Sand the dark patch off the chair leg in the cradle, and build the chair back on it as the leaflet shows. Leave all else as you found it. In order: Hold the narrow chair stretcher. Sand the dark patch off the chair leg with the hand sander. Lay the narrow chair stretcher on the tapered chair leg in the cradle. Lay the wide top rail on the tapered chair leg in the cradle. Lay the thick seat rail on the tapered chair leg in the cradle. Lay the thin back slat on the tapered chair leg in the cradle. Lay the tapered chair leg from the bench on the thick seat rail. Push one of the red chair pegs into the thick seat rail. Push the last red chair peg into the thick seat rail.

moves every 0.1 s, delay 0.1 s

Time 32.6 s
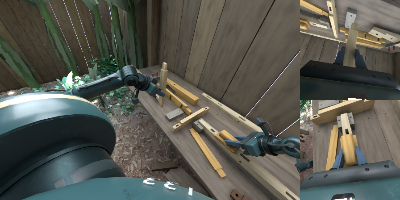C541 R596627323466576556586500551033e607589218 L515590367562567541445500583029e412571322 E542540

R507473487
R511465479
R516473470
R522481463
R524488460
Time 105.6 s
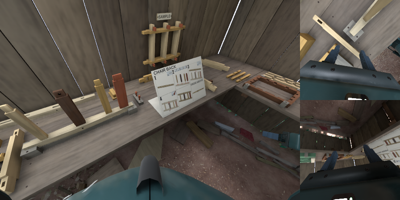C544 R627604306516575564403501524080e586613225 L347614293511597522589500454062e379583221 E500543

B485540443
B486538445
B487537447
B487537447
B487535450
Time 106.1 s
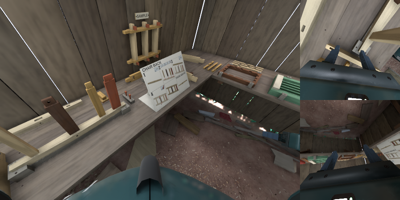C544 R627604306516575564403501524080e586613225 L346614293511597522589500454062e379583221 E500543

B487533452
B488532455
B489530457
B490528460
B491525463
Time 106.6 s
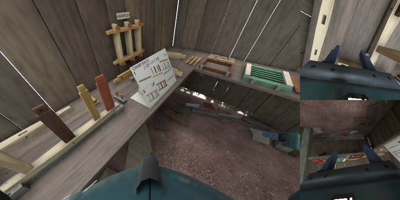C544 R627604306516575564403501524080e585613223 L347615293511597522589500454062e378583222 E500543

B491524466
B492521470
B493518475
B494515478
B495512482
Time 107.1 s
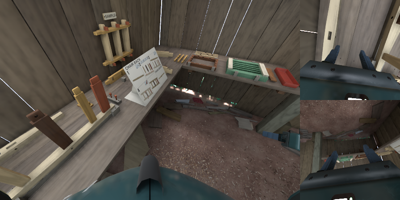C544 R627604306516575564403501524080e586613224 L347615293511597522589500454062e379583221 E500543

B496510485
B497507489
B498504494
hold
hold
